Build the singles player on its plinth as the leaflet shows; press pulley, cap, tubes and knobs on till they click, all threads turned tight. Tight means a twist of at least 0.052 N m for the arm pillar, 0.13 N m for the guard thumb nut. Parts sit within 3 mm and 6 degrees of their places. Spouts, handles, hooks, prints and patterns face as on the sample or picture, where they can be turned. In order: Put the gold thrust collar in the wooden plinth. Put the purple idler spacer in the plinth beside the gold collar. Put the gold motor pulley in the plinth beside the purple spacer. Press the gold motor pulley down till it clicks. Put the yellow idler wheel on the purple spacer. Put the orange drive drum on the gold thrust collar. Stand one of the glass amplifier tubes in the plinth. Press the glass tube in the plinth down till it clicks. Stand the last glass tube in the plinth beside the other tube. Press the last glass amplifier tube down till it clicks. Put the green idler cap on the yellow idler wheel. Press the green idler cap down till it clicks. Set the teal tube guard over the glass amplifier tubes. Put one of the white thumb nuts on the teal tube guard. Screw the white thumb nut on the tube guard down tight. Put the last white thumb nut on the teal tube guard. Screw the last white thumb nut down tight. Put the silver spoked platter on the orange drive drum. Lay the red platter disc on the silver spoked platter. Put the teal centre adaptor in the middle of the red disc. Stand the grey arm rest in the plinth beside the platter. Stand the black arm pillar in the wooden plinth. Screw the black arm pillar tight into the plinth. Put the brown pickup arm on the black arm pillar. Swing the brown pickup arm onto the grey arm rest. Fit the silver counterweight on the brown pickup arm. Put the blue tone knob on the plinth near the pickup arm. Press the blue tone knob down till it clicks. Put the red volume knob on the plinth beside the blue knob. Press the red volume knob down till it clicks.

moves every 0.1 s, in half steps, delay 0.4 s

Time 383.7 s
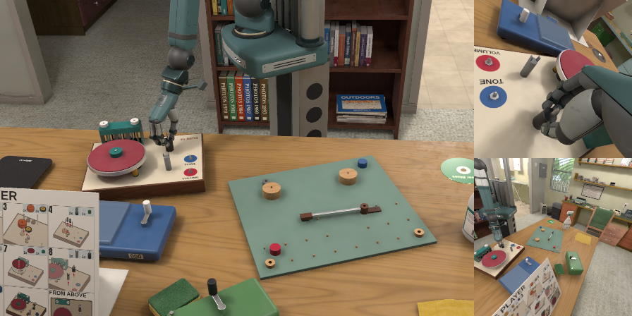C535 R435715577508599491429500430015t509531623i524560625m507561625e469582631

R498500502497506496500
Rt517523491i498490496m499485493
hold
hold
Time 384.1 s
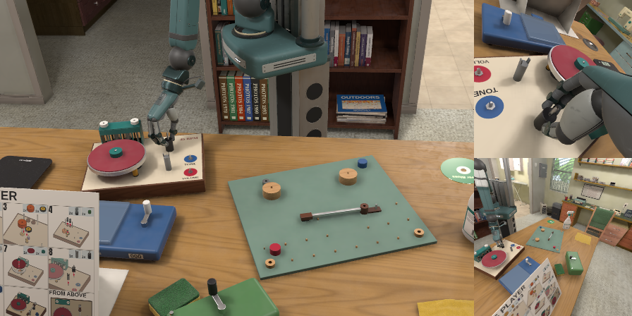C535 R435715577513598483420500440014t508531623i524560625m507562625e468582632

Rt509512497i498495498m499492497
Rt499500500i499500500m499500500
Rt500498500i500502500m500502500
Rt500496500i500504500m500504500
Rt503495501i500506500m500506500
Rt506495501i500507500
Rt506497501i500504500
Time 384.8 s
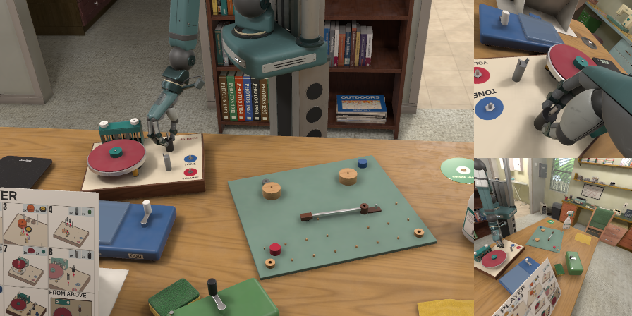C535 R435715577513597482419500441017t507530623i524561625m507563625e468582632

hold
R500488500t503500501
R500466500
R507450496500498500500
